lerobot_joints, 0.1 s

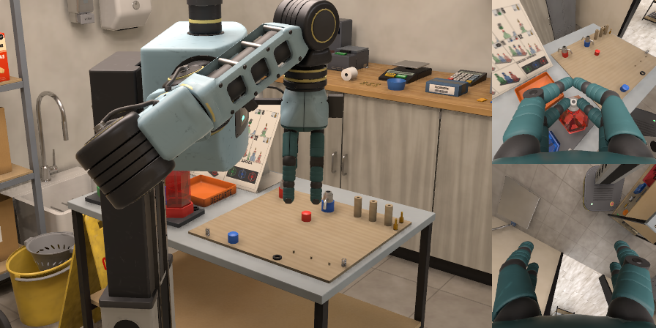R joints 108 104 -70 142 -62 115 134, 240 -340 485, 0 0 -100, 0 100 0, 112, tips 19 -66 131, 19 66 131, -19 66 131, -19 -66 131. L joints -48 7 114 59 95 -100 -10, -146 599 240, 78 27 -56, 32 -95 -2, 0, tips 18 5 130, 19 -8 130, -19 -12 132, -19 12 131. Torso joints 858. Base. Camera 256 -1290 839, -10 94 -33, 99 10 -1
{"right_j1.pos": 107.5, "right_j2.pos": 103.8, "right_j3.pos": -70.2, "right_j4.pos": 142.1, "right_j5.pos": -61.7, "right_j6.pos": 115.1, "right_j7.pos": 133.9, "right_grip.pos": 100, "right_thumb_x.pos": 18.6, "right_thumb_y.pos": -65.9, "right_thumb_z.pos": 131.1, "right_index_x.pos": 18.6, "right_index_y.pos": 65.7, "right_index_z.pos": 131.2, "right_middle_x.pos": -18.6, "right_middle_y.pos": 65.7, "right_middle_z.pos": 131.2, "right_ring_x.pos": -18.6, "right_ring_y.pos": -65.7, "right_ring_z.pos": 131.2, "left_j1.pos": -47.9, "left_j2.pos": 6.9, "left_j3.pos": 113.6, "left_j4.pos": 58.6, "left_j5.pos": 95.0, "left_j6.pos": -100.3, "left_j7.pos": -10.5, "left_grip.pos": 0, "left_thumb_x.pos": 18.3, "left_thumb_y.pos": 4.7, "left_thumb_z.pos": 130.4, "left_index_x.pos": 18.6, "left_index_y.pos": -8.4, "left_index_z.pos": 130.4, "left_middle_x.pos": -18.6, "left_middle_y.pos": -12.3, "left_middle_z.pos": 131.6, "left_ring_x.pos": -18.6, "left_ring_y.pos": 11.7, "left_ring_z.pos": 131.3, "t1.pos": 858.4, "forward.pos": 0.0, "left.pos": 0.0, "turn_left.pos": 0.0}

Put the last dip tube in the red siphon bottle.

{"right_j1.pos": 107.5, "right_j2.pos": 103.9, "right_j3.pos": -70.2, "right_j4.pos": 142.1, "right_j5.pos": -61.8, "right_j6.pos": 115.1, "right_j7.pos": 133.9, "right_grip.pos": 100, "right_thumb_x.pos": 18.6, "right_thumb_y.pos": -65.8, "right_thumb_z.pos": 131.2, "right_index_x.pos": 18.6, "right_index_y.pos": 65.7, "right_index_z.pos": 131.2, "right_middle_x.pos": -18.6, "right_middle_y.pos": 65.7, "right_middle_z.pos": 131.2, "right_ring_x.pos": -18.6, "right_ring_y.pos": -65.7, "right_ring_z.pos": 131.2, "left_j1.pos": -47.8, "left_j2.pos": 7.1, "left_j3.pos": 113.4, "left_j4.pos": 58.2, "left_j5.pos": 94.7, "left_j6.pos": -99.9, "left_j7.pos": -10.8, "left_grip.pos": 0, "left_thumb_x.pos": 18.3, "left_thumb_y.pos": 2.2, "left_thumb_z.pos": 129.3, "left_index_x.pos": 18.6, "left_index_y.pos": -5.2, "left_index_z.pos": 129.3, "left_middle_x.pos": -18.6, "left_middle_y.pos": -5.6, "left_middle_z.pos": 128.9, "left_ring_x.pos": -18.6, "left_ring_y.pos": 5.6, "left_ring_z.pos": 129.0, "t1.pos": 858.4, "forward.pos": 0.0, "left.pos": 0.0, "turn_left.pos": 0.0}
